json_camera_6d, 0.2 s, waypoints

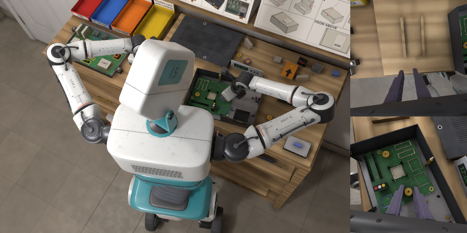R 231 -92 1593, -14 17 97, 76 -61 22, 27. L -115 -166 1597, 10 44 89, 90 34 -27, 26. Base. Camera 1448, -10 -44 -89
{"right": {"position": [0.231, -0.092, 1.593], "rotation": [-0.632, -0.774, 0.044, 0.762, -0.609, 0.220], "gripper": 0.027}, "left": {"position": [-0.115, -0.166, 1.597], "rotation": [0.417, -0.831, 0.369, 0.904, 0.336, -0.266], "gripper": 0.026}, "base": [0.000, 0.000, 0.000]}

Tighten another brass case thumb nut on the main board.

{"right": {"position": [0.231, -0.093, 1.594], "rotation": [-0.646, -0.739, 0.191, 0.762, -0.610, 0.217], "gripper": 0.027}, "left": {"position": [-0.115, -0.166, 1.597], "rotation": [0.417, -0.831, 0.369, 0.904, 0.335, -0.267], "gripper": 0.026}, "base": [0.000, 0.000, 0.000]}
